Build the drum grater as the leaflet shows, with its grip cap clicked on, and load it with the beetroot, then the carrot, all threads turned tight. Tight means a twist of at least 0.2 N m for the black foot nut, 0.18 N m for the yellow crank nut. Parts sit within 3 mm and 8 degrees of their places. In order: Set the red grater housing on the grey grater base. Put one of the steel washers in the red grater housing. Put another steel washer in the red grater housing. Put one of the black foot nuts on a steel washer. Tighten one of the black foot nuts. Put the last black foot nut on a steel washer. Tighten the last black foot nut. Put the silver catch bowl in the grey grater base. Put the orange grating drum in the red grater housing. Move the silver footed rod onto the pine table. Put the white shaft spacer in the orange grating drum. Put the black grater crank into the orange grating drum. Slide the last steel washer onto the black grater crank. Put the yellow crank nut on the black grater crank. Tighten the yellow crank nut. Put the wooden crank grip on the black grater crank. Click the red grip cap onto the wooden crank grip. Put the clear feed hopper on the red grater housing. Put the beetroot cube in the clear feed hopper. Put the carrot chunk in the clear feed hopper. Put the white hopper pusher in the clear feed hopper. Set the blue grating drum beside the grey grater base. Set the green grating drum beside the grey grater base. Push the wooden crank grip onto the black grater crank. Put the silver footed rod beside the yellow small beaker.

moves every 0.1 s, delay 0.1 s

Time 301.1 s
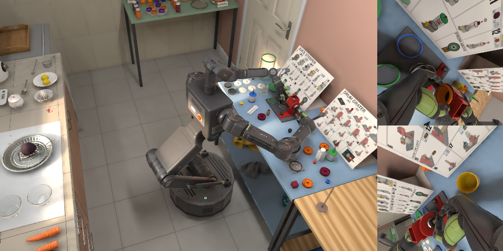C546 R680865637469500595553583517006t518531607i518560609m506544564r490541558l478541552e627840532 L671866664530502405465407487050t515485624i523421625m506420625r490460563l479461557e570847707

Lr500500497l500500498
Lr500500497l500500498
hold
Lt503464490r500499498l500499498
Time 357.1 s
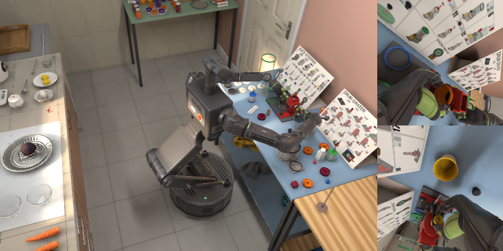C546 R680864638486501599489599497017t511532623i524563625m506564625r491541559l479540553e631836540 L671866664531502405430433476050t517485624i523421626m506420625r490457556l478458551e562856713

R499499500500500502500t510530487i497484494l500501498
R499498500497500510500t511530487r500501499
R499498501494500520500
R499498501492500524500
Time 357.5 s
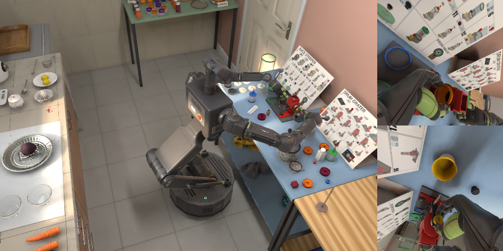C546 R680864638485503599479598494016t511532623i524563625m506563625r490542557l478541551e633835544 L671866664531502405430433476050t517485624i523421626m506421625r490457556l478458551e562856713

R499498500493500523500r500501499 Lt499464490i498520497
R499498500496500515500
R498498500t513531487l500501500
hold
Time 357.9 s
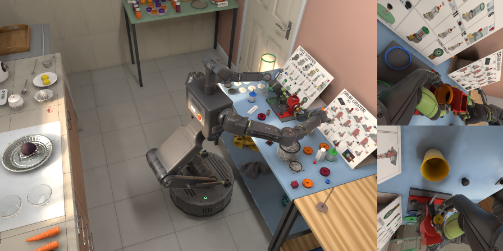C546 R680864638484507598454588486016t510532623i524563625m506564625r490543556l478541551e635835551 L671866664531502405430432476050t518485624i523421626m506421625r490457556l478458551e562856713

hold
R499498501496499511500 Lt497464490i499520496
R499498501493499519500t514531486
R499499501495500514500
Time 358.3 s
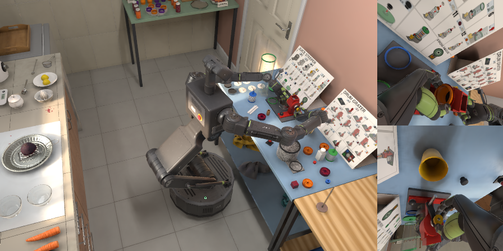C546 R680864638482509598446583483016t511532623i524563625m506564625r490543556l478542551e637834557 L671866664531502405430432476050t518485624i523421626m506421625r490457556l478458551e562856713

Lt496464490m501517496
R498499500500500502500t516531486m499481490
hold
hold
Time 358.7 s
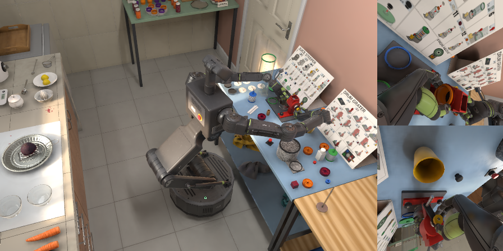C546 R680864638481510598440577481016t511532623i524563625m505563625r490543556l478542551e637834559 L671866664531502405431432476050t518486624i523421626m506421625r490457556l478458551e562856713

Rt513524491i497488496m500486494 Lt495463490
Rt504508498i499496499m500495498
Rt500499500i500501500m500501500
Rt500497500i500503500m500503500
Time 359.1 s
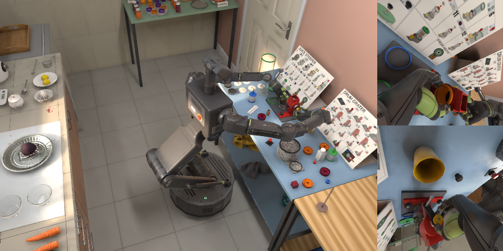C546 R680864638481510598440578481018t510531623i524563625m505564625r490543556l478542551e637835559 L671866664531502405431432476050t515486624i524421626m507421625r490457556l478458551e562856713

Rt501495500i500505500m500505500 L498499499
Rt504492501i500508500m501508500r500500503l501498503 Li498517497
Rt505493501i500506500m501506500r500499504l500499503
Rt504496501i500503500m501502500r500498507l500499504 Lt504464490
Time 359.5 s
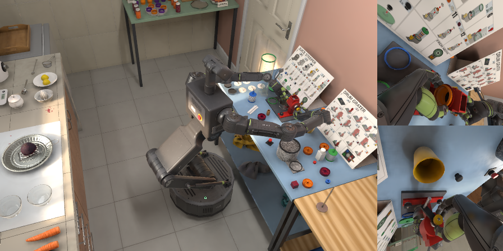C546 R680865638481510598439577481031t512524624i524570625m505571625r490543558l478541553e637835559 L671866664531502405430433475050t511485624i524422626m508420625r490457556l478458551e562856713

Rt502499500l500499502
Ri500499500r500500503l500500502
Rr500500502l501498503
Rr500500502 Lt505463490i497518497
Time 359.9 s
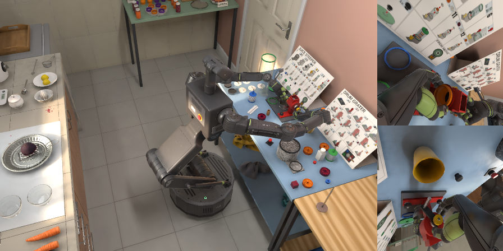C546 R680864638481510598439577481034t515522624i524571625m506571625r490541563l478540556e637835559 L671866664531502405430433475050t511485624i524422626m508420625r490457556l478458551e562856713

R498498500500500498500l501499503
R499499499504500487500r500499501
R499500499508501475500 Lt506463490
R498500498509501470500e490500462
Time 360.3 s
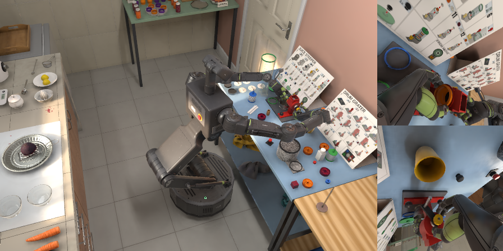C546 R680865638483508598449585484034t515522624i524571625m506571625r490540566l479539559e635835551 L671866664531502405430433475050t512486624i524422626m508420625r490457556l478458551e562856713

R498499499509500469500
R498499500510500469500
R498500500510500470500
R499499500510501470500
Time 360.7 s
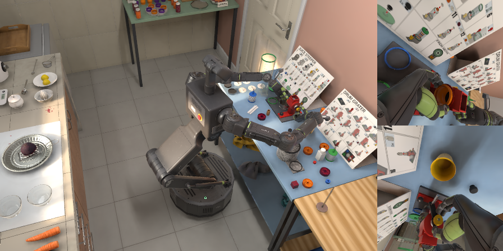C546 R680865638485500599492600499034t515522624i524571625m506571625r490540566l479539559e630836538 L671866664531502405430433475050t513485624i524421626m508420625r490457556l478458551e562856713

R499499500509501472500 Lt506463490i498519496m498519495
R498499500505500482500
hold
hold
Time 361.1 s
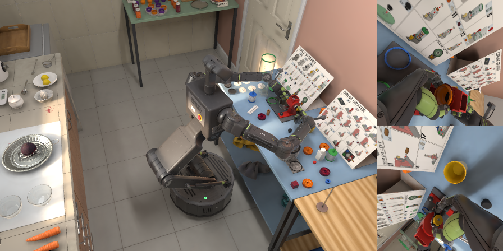C546 R680864638484494599525596509034t515522624i524571625m506571625r490540566l479539559e627839532 L671866664531502405430433475050t515485624i524421626m506420625r490457556l478458551e562856713

R499499500
Rt500504500i500496500m500495500
hold
R499499501t500504500i500496500m500495500
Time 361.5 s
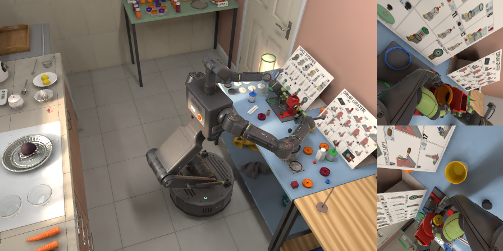C546 R680865638485495599525596509028t515525624i524568625m506568625r490540566l479539559e627839532 L671866664531502405430433476050t516486624i524421626m506420625r490457556l478458551e562856713

Rt500504500i500496500m500495500
R498499501i500496500m500495500
Rt500503500i500496500m500499500
Rt500499500i500496500
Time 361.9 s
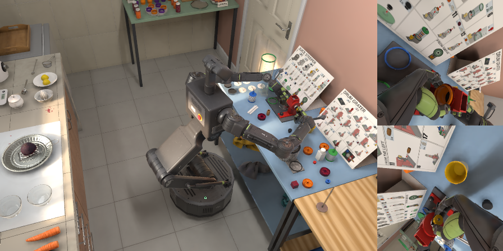C546 R680865638485495599524597509022t515527624i524563625m506565626r490540566l479539559e627839532 L671866664531502405430433476050t516486624i524421626m506421625r490457556l478458551e562856713

Rt500501500i499500500m500498499
R499498500500500501500t501513497i499495498m500492497r500500499l500500499
R499498500497500510500t503526491i498489496m500487494r500500497l500500497 Lt502463489m500518495
R499498501494500519500t503530488i498486495m499485493l501500497
R499498501493500523500t503528489m499484493r500500497e511490518
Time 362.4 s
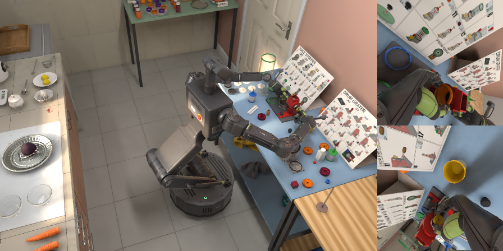C546 R680865638485497599511599505017t514530624i524562625m507564625r490540563l479539557e629838535 L671866664531502405430433476050t516486624i524421626m507421625r490457556l478458551e562856713

R498498500493500523500t503522493i498490497m499486495r500500497l501501497
R498498500495500515500t506525490i498489496m499484493
Rt508529488i498488496m499482492r500500497l500500498
R497498500t510532486i498487495m499480491r500501497l500500498
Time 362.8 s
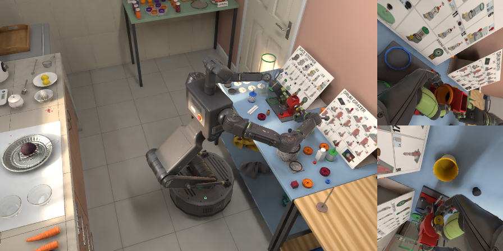C546 R680865638486501599489599498016t511531623i524560624m506565626r490540560l479540554e632835540 L671866664531502405430433476050t518485624i524421626m507421625r490457556l478458551e562857713

Rl500500498 Lt499463489
R498498500499499501500i497487495r500501498l500501498
R498498500497499510500m498479490
R498498500494500519500t510531486r499501499l500501499
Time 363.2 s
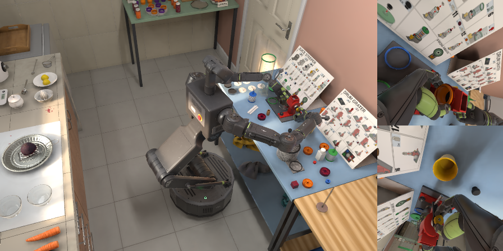C546 R680865638485502599483598495016t512531623i524560625m508565626r491541557l479540552e632835542 L671866664531502405430433476050t518485624i524421626m507421625r490457556l478458551e562857713

R498498500493500524500
R498498500493500523500 Lt498464489
R498498500495500515500t513531486m496477489r500501499l500501499 L498499499500500499500
R497497500
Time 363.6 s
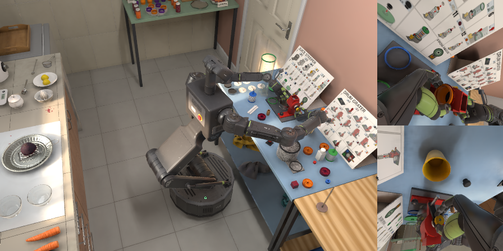C546 R680865639484507598455588486015t508532623i524558624m510566626r490542557l478541551e635834551 L671866664531502405430432476050t518485624i523421626m506421625r490457556l478458551e562857713

Rt516531486m495476488r500501499 Lt496464490
hold
R497498500500500502500t517531486m493475487r500501500
R498498500498500509500
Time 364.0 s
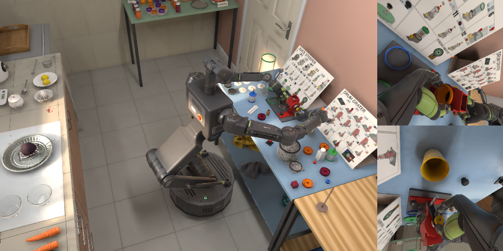C546 R680865639484508598454588486015t509532623i524558624m510566626r490543556l478542551e636834551 L671866664531502405430432476050t518485624i523421626m506421625r490457556l478458551e562857713

R498498500496499515500t519532485
R498498500496500512500m502481491 Lt495464490
Rt515531486m504484493
R498499500500500501500 L499498499
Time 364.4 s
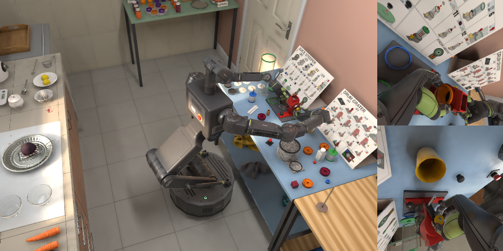C546 R680864639482510598442580482015t513532623i525560625m503563625r490543556l478542551e637834557 L671866664531502405431432476050t518485624i523421626m506421625r490457556l478458551e562857713

R498499500i496486494m502481491
hold
Rt511524491i497489496m502485494 Lt494464490
Rt504508498i499496499m501495498
